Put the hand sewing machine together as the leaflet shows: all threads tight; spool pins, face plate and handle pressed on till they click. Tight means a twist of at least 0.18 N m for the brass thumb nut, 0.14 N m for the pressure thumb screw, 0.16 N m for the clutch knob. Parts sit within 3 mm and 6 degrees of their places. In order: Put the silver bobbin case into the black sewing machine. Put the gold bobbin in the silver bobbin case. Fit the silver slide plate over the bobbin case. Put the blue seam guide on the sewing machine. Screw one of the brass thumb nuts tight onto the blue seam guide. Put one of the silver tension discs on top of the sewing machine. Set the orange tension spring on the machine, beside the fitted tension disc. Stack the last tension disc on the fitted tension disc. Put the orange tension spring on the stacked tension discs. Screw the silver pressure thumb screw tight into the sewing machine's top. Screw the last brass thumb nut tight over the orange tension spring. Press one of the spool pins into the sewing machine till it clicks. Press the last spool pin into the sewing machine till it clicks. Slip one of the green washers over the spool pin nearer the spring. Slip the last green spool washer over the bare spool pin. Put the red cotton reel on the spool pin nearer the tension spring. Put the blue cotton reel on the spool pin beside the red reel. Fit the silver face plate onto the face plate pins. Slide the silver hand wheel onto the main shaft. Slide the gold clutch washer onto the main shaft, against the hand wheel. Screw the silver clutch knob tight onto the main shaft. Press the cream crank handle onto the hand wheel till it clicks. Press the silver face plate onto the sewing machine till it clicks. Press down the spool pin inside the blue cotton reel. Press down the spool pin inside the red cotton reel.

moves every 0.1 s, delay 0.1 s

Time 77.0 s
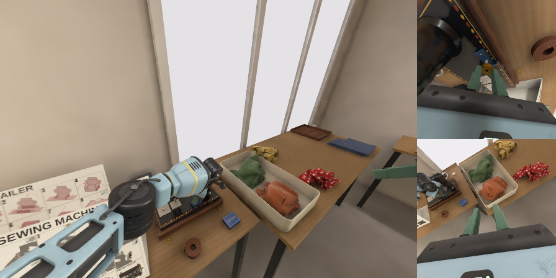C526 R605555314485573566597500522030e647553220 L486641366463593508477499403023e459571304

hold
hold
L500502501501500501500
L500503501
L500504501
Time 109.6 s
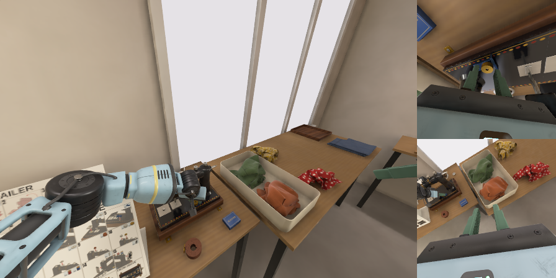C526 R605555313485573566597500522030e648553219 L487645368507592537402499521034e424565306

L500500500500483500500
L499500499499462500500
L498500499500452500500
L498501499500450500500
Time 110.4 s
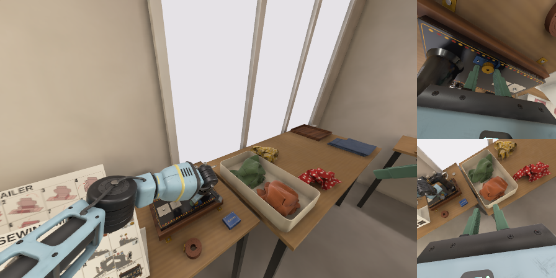C526 R605555313485573566597500522030e647553219 L486645367468592521445500416032e449571306

L499500498500470500500
L499501499500476500488
L500500500500488500500
hold
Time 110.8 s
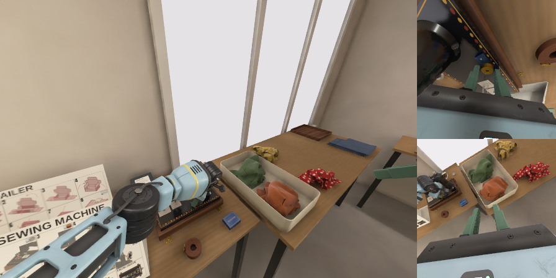C526 R605555313485573566597500522030e647553219 L486645367463593509477500403024e461573303

hold
hold
L500499501501500500494
hold
hold
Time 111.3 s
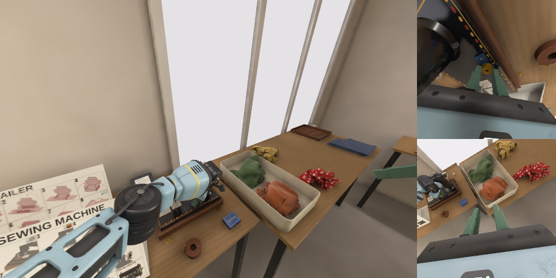C526 R605555313485573566597500522030e648553219 L486645367463593509477500403024e461573303

L500499503500514500500
L500499503500528500500
L500499503501533500500e464488509
L500499504501539500500
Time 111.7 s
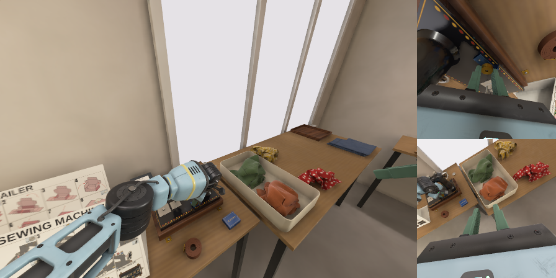C526 R605555313485573566597500522030e647553220 L486645367466593516458500409023e454572305

L501499504501547500500
L501499505501551500500
L502499504501552500500
L502499504501551500500
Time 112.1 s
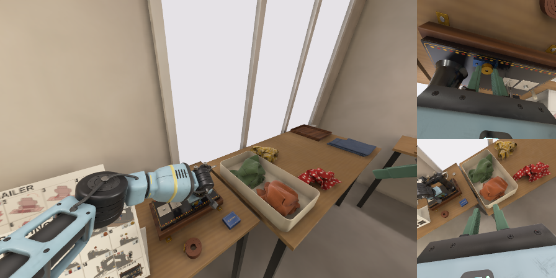C526 R605555314485573566597500522030e648553220 L487646368483593533411500455023e437567308

L502498504501549500510
L502498504501535500508
hold
L500501499500489500500
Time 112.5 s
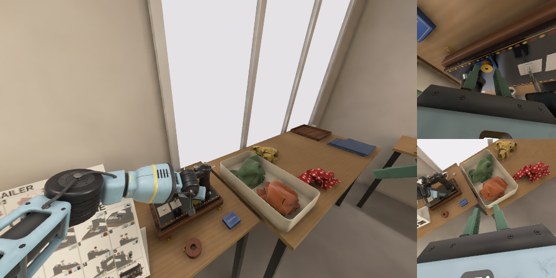C526 R605555314485573566597500522030e648553219 L488645369508593537403500522031e425565307

L498500499500466500500
L498500499500453500500
L498501499500449500500
L498501499500449500500
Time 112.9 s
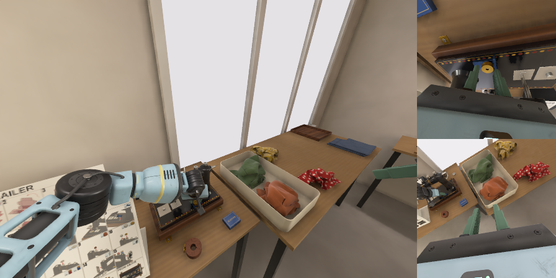C526 R605555314485573566597500522030e648553220 L487645368492593537402500479031e432566308

L499500498500449500500
L499499498500454500500
L499500498500463500500
L499500498501469500500
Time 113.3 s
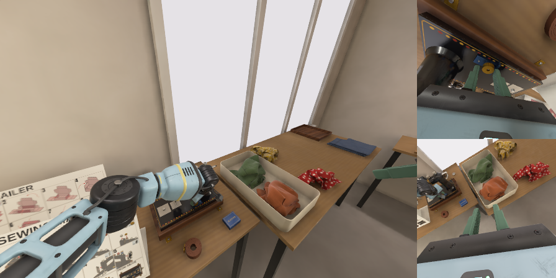C526 R605555314485573566598500522030e647553220 L486645368468593519449500414031e453571305

L499500499501474500488
L500500500500485500500
L500500500
hold
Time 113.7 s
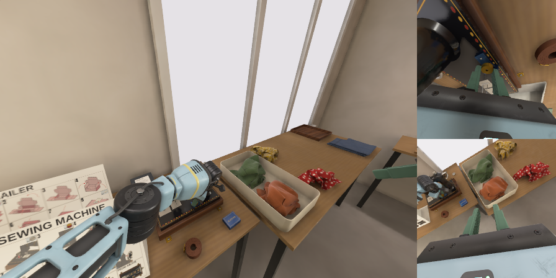C526 R605555314485573566597500522030e648553220 L486645367463593509477500403024e461573303

L501500502501505500500
L501500502501517500494
L501500503500528500500
L501500503500534500500
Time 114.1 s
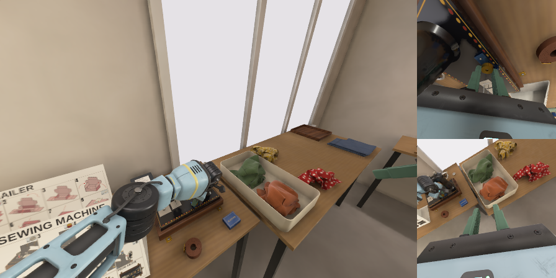C526 R605555314485573566597500522030e648553220 L486645367465592515462500408024e453571305

L502500503500542500500
L502500503500549500500
L503499503500551500500
L503499503500552500500
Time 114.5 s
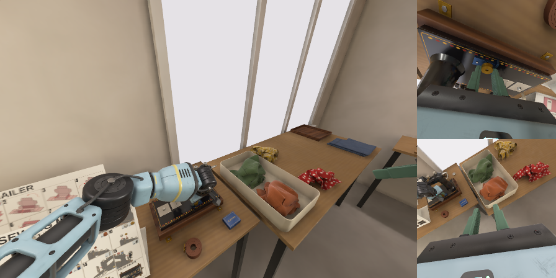C526 R605555314485573566597500522030e648553220 L486646368477592531419500442024e441568307

L503499502500551500500
L503499502500548500510
L502499501501530500508
L499500500501509500500
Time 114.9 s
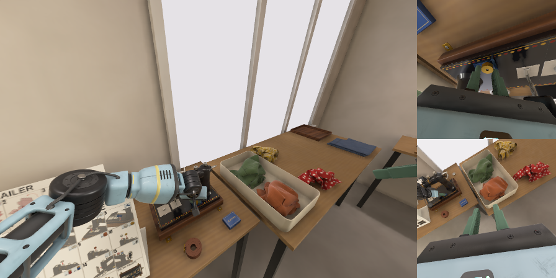C526 R605555314485573566597500522030e648553219 L487645368507592537402500519034e425565307

L499501499500483500500
L498500500499462500500
L498500500499452500500
L498500499500449500500
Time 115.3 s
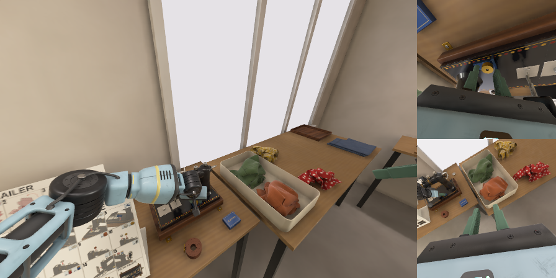C526 R605555314485573566597500522030e648553220 L487645368495593538401500486032e432566307

L498501498500448500500
L498500498500449500500
L499500498500457500500
L499500498500465500500
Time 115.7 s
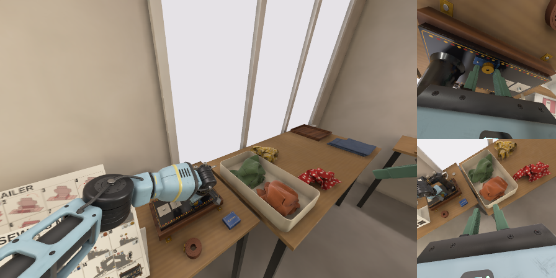C526 R605555314485573566597500522030e648553220 L486645368470593523439500421032e449570306

L499500499500470500500
L500500499500476500488
L500500499501487501500
hold
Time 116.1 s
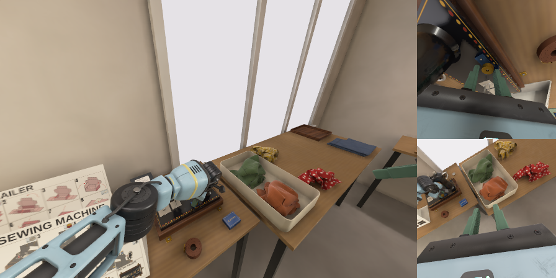C526 R605555314485573566597500522030e648553220 L486645367463593509476500403025e462573303

hold
L500500502500506500500
L500500502500518500493
L500500503500528499504
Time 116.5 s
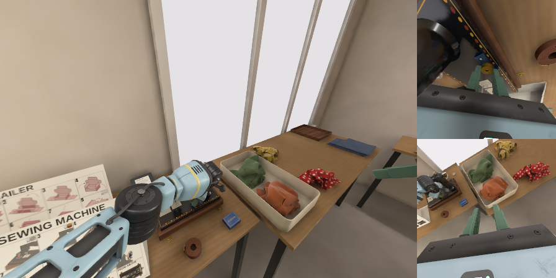C526 R605555314485573566597500522030e648553220 L486645367463592511471500404024e457572304

L501500503500534499500
L501500504500542500500
L502499504501549500500
L502499504501551500500
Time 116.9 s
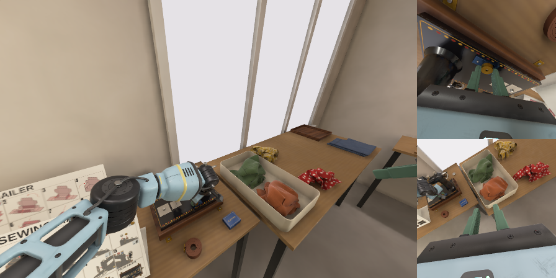C526 R605555314485573566597500522030e648553220 L486646368473592526430500429025e445569307

L502499503500551500500
L502499503500551500500
L502499503501547500510
L502499502501529500507
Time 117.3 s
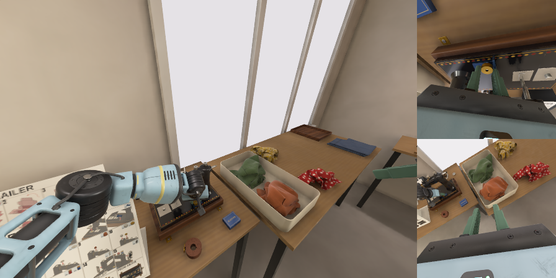C526 R605555314485573566597500522030e648553220 L487646368502593537400500506025e426565307

hold
L500500500500501500500
L499500501500497500500
L498500501500480500500
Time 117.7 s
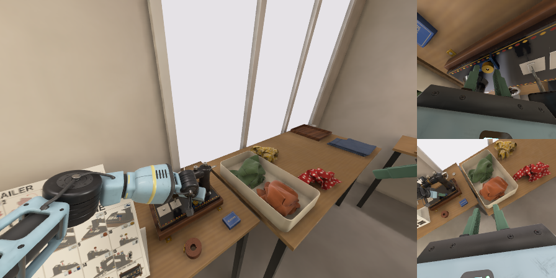C526 R605555314485573566597500522030e647553220 L487646368508593537403500523032e424565307

L498500500500461500500
L499500499500451500500
L499500499500448500500
L498501498500448500500
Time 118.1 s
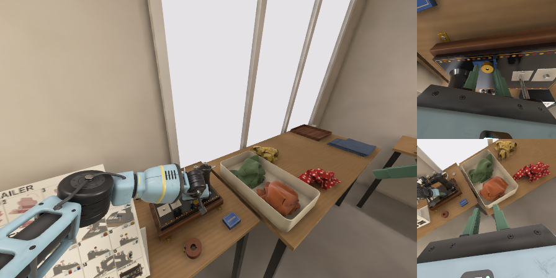C526 R605555314485573566597500522030e648553220 L487645368486593535407500464032e437568307

L498501498500450500500
L499500498500458500500
L499500498501466500500
L499500499501470500500
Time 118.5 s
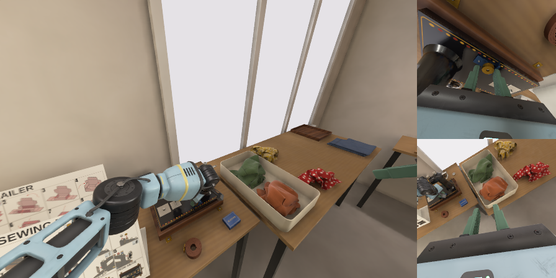C526 R605555314485573566597500522030e647553219 L486645368467593518451500413032e453571305

L500500499500477500488
L500500499500489500500
hold
hold
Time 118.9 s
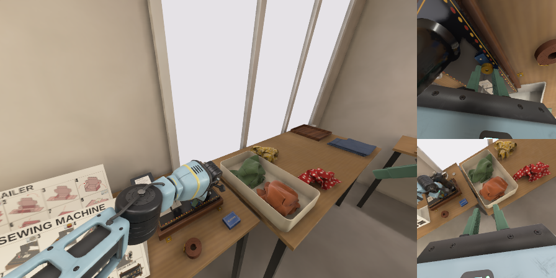C526 R605555314485573566597500522030e647553220 L486645367463593509477500403025e462573303

hold
L500500501500500500493
L500500501501500500504
hold
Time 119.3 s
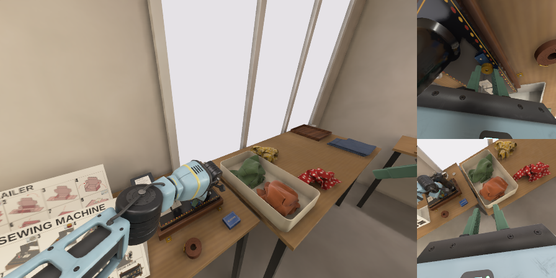C526 R605555314485573566597500522030e648553220 L486645367463593509477500403025e461573303

hold
hold
hold
L500500502500514500500
L500500503500527500500
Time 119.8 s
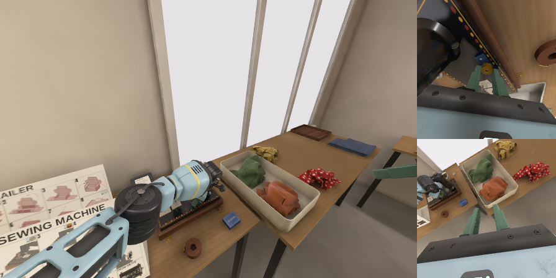C526 R605555314485573566597500522030e647553220 L486646367464592512469500405025e458572304

L501500503500531500500
L501500504500537500500
L501499504500546500500
L502499504501551500500
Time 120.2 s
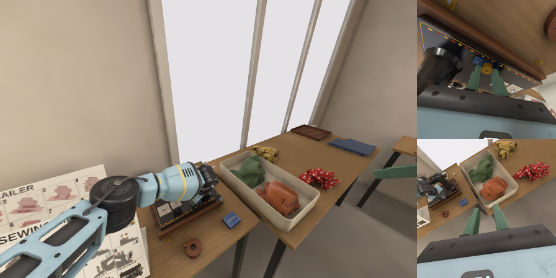C526 R605555314485573566597500522030e648553220 L486646368473593527429500430025e447570307

L502499504501552500500
L502499503500551500500
L502499503500550500510e470492498
L502499503501537500507
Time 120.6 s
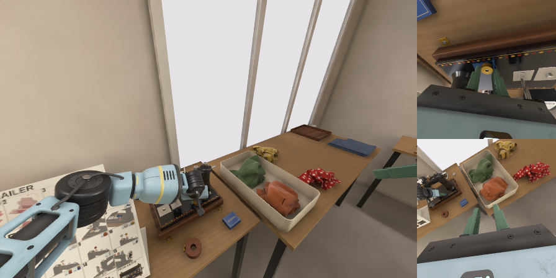C526 R605555314485573566597500522030e648553220 L487646368503593537400500509034e427565307

L501500501501516500500
L500500499500491499500
L499500499500467499500
L498500500500454500500
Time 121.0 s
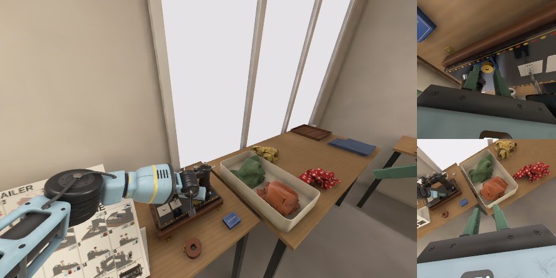C526 R605555314485573566597500522030e648553219 L487646368504593538400500509032e425565307

L499500500500450501500
L498500499500449500500
L498501497500448500500
L498500498500454500500
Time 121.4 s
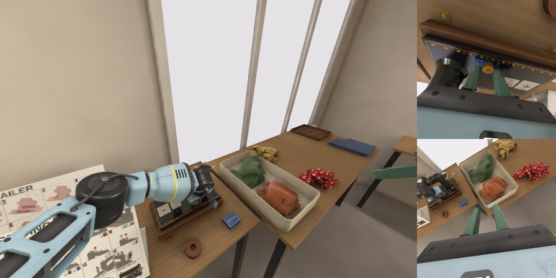C526 R605555314485573566597500522030e648553219 L486646368473592527429500430032e444569307

L499500498500463500500
L499500499500468500500
L500501499500473500488
L500500499500484500500
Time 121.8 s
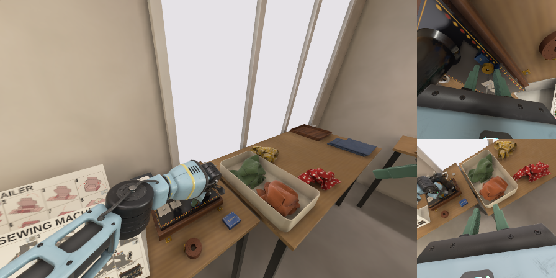C526 R605555313485573566597500522030e648553219 L486646367464593511472500404031e460573303

hold
hold
L499499502501504500500
L499499503501515500495
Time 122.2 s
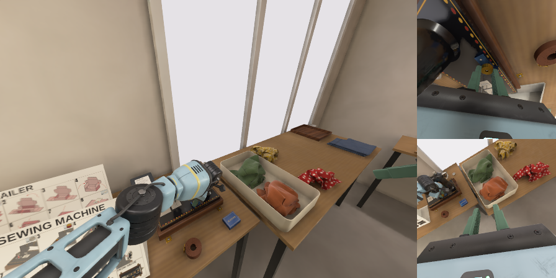C526 R605555313485573566597500522030e648553219 L486646367464593509477500403023e462573303

L499499503500526500500
L500499503501532500500
L500499504501539500500
L501499504500547500500
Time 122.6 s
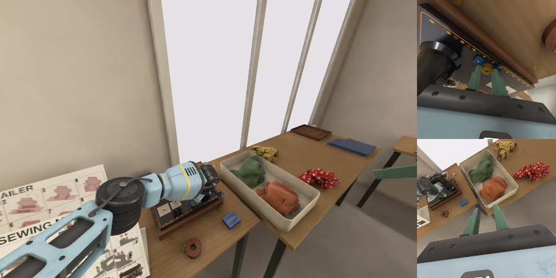C526 R605555313485573566597500522030e648553220 L486646367470593522441500419023e450570306

L501499505501551500500
L502499504501552500500
L502499504501551500500
L502498504501550500510
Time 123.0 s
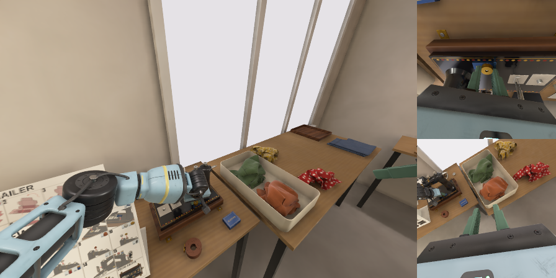C526 R605555314485573566597500522030e648553220 L487646368497593537400500491023e430566307

L502498503501536500508
hold
L501501500501503500500
hold
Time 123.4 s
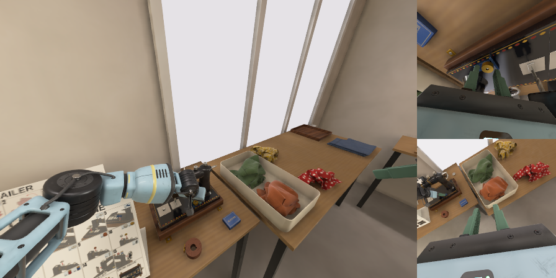C526 R605555314485573566597500522030e647553219 L488646368508593537403500523031e424565306

L498500500500486500500
L498500500500465500500
L499500500500453500500
L499500500500450500500
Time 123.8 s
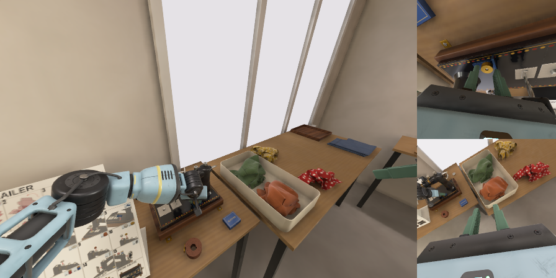C526 R605555314485573566597500522030e648553219 L487646368492593537402500479031e432566307

L498500499500449500500
L498500498500449500500
L498500498500454500500
L499501497500463500500
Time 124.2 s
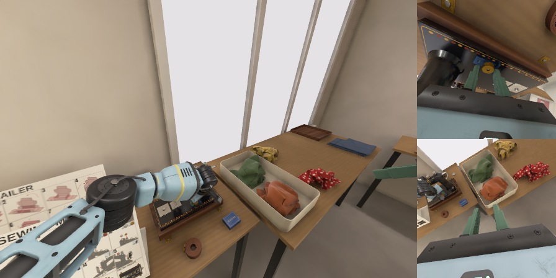C526 R605555313485573566597500522030e648553219 L486646368469593521443500418031e449570306

L500500498500468500500
L500500499500474500488
L499500500501487500500
hold
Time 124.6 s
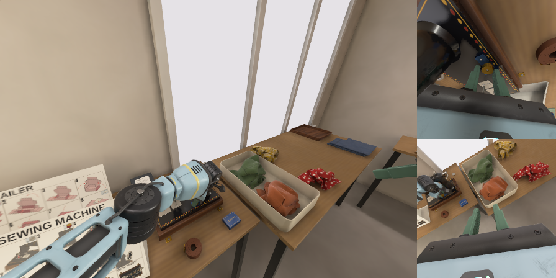C526 R605555314485573566597500522030e647553220 L486646367463593509477500403024e461573303

hold
hold
L500500501500500500494
hold
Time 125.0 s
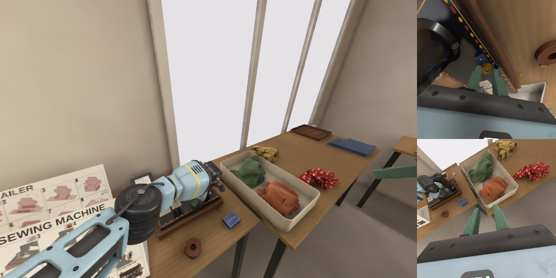C526 R605555314485573566597500522030e648553220 L486646367463593509477500403024e462573303

hold
L500500502500514500500
L500500503500527500500
L500500503500532500500
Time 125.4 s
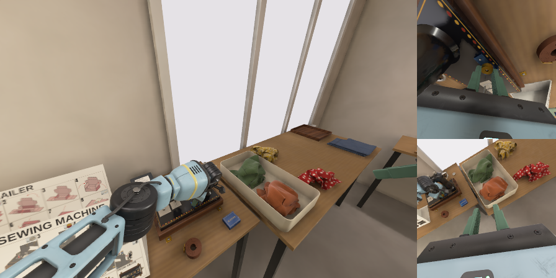C526 R605555314485573566597500522030e648553220 L486646367466593515459500409023e454572305

L501499504500538500500
L501499504500546500500
L502499504501551500500
L502499503501552500500
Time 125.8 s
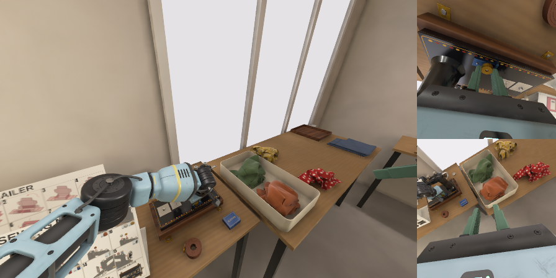C526 R605555314485573566597500522030e648553220 L486646368479593531417499444023e442569307

L502499503500552500500
L503499502500552500510
L502499500500538500506
L500499499500516500500
